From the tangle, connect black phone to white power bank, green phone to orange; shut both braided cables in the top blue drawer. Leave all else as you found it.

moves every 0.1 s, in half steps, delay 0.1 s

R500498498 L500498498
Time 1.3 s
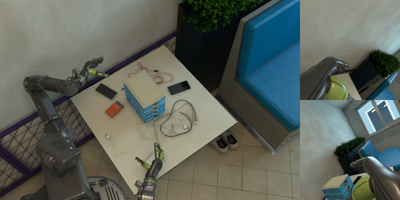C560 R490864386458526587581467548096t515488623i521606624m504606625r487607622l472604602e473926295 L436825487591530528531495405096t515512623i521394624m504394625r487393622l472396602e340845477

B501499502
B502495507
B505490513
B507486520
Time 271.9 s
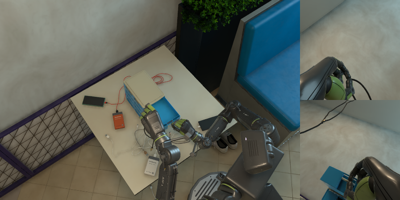C560 R525908443417524550479403512000t518538605i519552608m507545562r490543556l478542551e623918472 L495791405462551577523586454000t518455606i518441608m507455563r490457556l478458551e511841302

R510498490t499498500i499502500 L502468500504506496500
R522498470t499496501i499504499 L504464500504508498500
R530496460498500494500t499491501i498511499m500499503r500499502l500499501 L504464500504508498500
R528490466498498486500t500494501i499511499m500498507r500497503l500499503 L504466500504506496500
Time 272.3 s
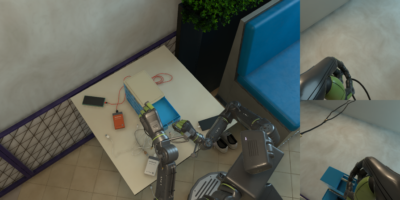C560 R527908440417524550479403513000t518536606i519555608m507545562r490543556l478542551e623919471 L495786405466550580523587456000t518455606i518441608m507455563r490457556l478458551e511839304

R520486480496496476500t500497500i499507500m500499509r500498506l500499503e496484508 L504466506506506496500
R514482490494496468500m500499507r500499504l501498506e492472516 L504470518506508498500
R512480496494496464500m499501505l501499504e488470516 L504476528504506498500
R512482496494494464500r500500502l500500503e488470516 L508478538504506496500
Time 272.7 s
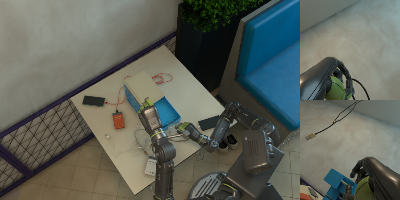C560 R531906435421539548463408515008t518530606i518564607m507543571r490540561l478540555e622917472 L495779406472548583523588457000t518455606i518441608m507455563r490457556l478458551e511837308

R512480494492494464500r500500502l500500502e482466514 L510480548504506498500
R512480494492494462500m500500501r500500502 L510484558504506498500
R510482494494494462500r500500502 L512488568504504498500
R510484494494494462500r500500502l501500501 L512492580504504498500e508482556
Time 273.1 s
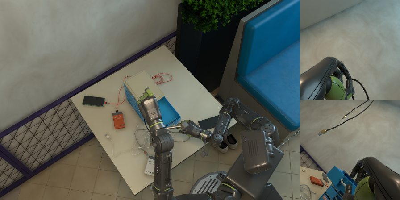C560 R533904434432559543442420517008t518530606i518564607m506544573r490540563l478539558e618910474 L496776415476547585523588458000t518455606i518441608m507455563r490457556l478458551e512834317

R510484494492494462500r500500502 L514494590504506498500e512482564
R510482494492494462500 L516496594504506498500
R508484494494494462500 L516500598504504498500
R508484494494494462500 L516500600504504498500
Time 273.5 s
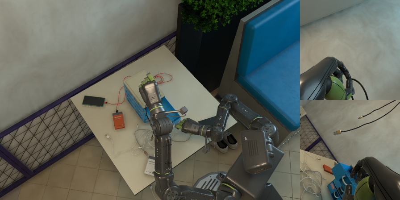C560 R536901433452580536419444517008t518531606i518564607m506543574r490540566l479539559e612903475 L499774435482545588523589460000t518455606i518441608m507455563r490457556l478458551e514830331

R510484494492494462500 L514500598504504498500
R510484494492494464500e472456494 L514498594504504498500
R510482498494494468500e486444508 L514500586504502498500
R516478508494492474500e506442518 L514502578504502498500
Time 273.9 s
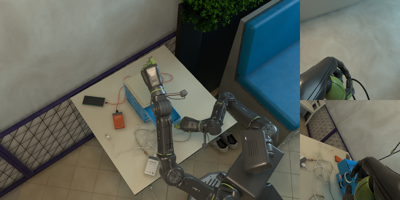C560 R538899431475592531406469516008t518531606i518564607m506543574r490540566l479539559e606894474 L502774456486543589523589461000t518455606i518441608m507455563r490457556l478458551e519828350

R526472526492490484500e536448530 L512502568504502500500
R534466542490488496500e566470542 L510504558502502500500
R544460560490488508500 L510506550502502500500
R550454576488486520500 L510508542502502498500
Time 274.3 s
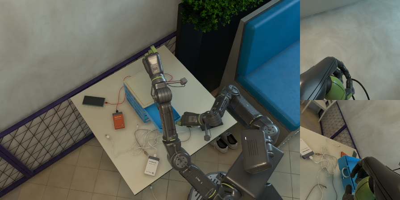C560 R543893436485596524402482510008t518531606i518564607m506543574r490540566l479539559e612884480 L504775472488542590523589462000t518455606i518441608m507455563r490457556l478458551e528828365

R556452584488484526500e640536536 L506510530
R558452588488484528500 L504510520
R556452588488484528500 L502510508
R554452586488484528500 L500510500502500500500
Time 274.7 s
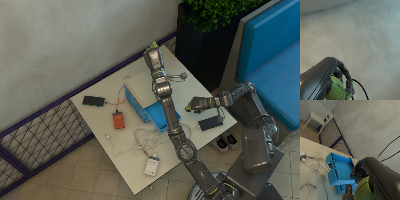C560 R554884453467593512406466501008t518531606i518564607m506543574r490540566l479539559e641890488 L505777480490541591524590462000t518455606i518441608m507455563r490457556l478458551e535829373

R554452586488484528500 L500510494
R554452586488484528500 L500512494
R542460568492488524500 L500512494
R520480532 L500512496e486502488
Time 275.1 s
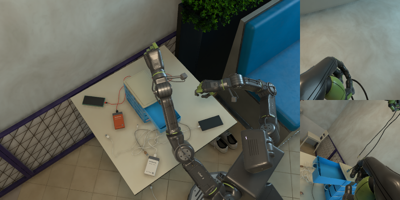C560 R564875470449586500414450495008t518531606i518564607m506543574r490540566l479539559e669891485 L505780480489540591524590463000t518455606i518441608m507455563r490457556l478458551e531831372

L500510496
hold
hold
hold
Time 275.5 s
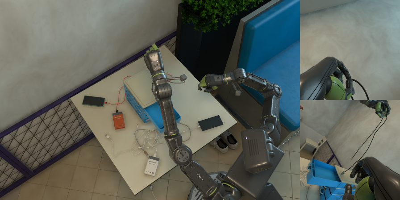C560 R567871476443582496418443494008t518531606i518564607m506543574r490540566l479539559e674891484 L505782481489540591524590463000t518455606i518441608m507455563r490457556l478458551e529832369

hold
hold
L500498494
R498498494 L498498490
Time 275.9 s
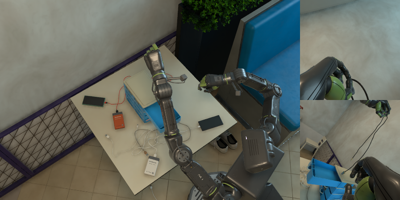C560 R567871476443582496418443494008t518531606i518564607m506543574r490540566l479539559e674891484 L505782481490541591524590463000t518455606i518441608m507455563r490457556l478458551e529831369

R498498492 L498498490
hold
L500498494
hold
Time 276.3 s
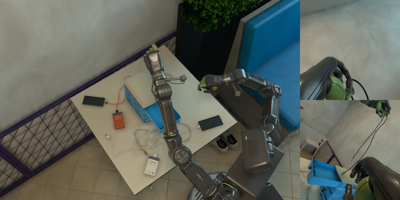C560 R567871476443582496418443494008t518531606i518564607m506543574r490540566l479539559e674891484 L505782480490541591524590463000t518455606i518441608m507455563r490457556l478458551e528832369

hold
hold
L502492490
L504486484
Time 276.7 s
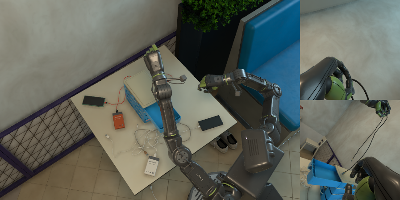C560 R567871476443582496418443494008t518531606i518564607m506543574r490540566l479539559e674891484 L505782480490541591524590463000t518455606i518441608m507455563r490457556l478458551e528832368

L504482480
L504484480
L504490480
L504494478
